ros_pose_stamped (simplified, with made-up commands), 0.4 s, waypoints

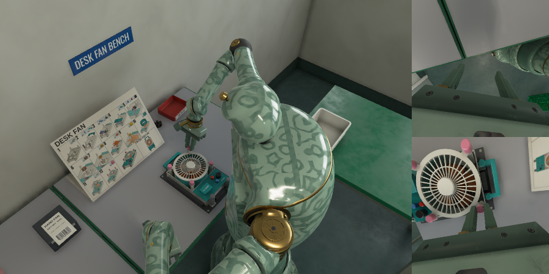R 296 -327 95, 17 20 -97, 77 -64 0, 17. L 360 186 114, 0 0 -100, -93 -37 0, 70. Base. Camera 221 601 1231, 0 -65 -76, -100 0 0
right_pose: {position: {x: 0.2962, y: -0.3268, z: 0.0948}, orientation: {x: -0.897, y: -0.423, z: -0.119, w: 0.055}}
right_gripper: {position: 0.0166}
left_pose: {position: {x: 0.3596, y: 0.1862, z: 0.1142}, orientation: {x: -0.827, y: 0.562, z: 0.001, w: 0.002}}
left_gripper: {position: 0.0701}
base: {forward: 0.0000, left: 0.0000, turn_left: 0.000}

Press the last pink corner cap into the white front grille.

right_pose: {position: {x: 0.2966, y: -0.3269, z: 0.0885}, orientation: {x: -0.897, y: -0.423, z: -0.119, w: 0.054}}
right_gripper: {position: 0.0084}
left_pose: {position: {x: 0.3599, y: 0.1852, z: 0.1144}, orientation: {x: -0.827, y: 0.562, z: 0.001, w: 0.002}}
base: {forward: -0.0001, left: 0.0000, turn_left: 0.000}
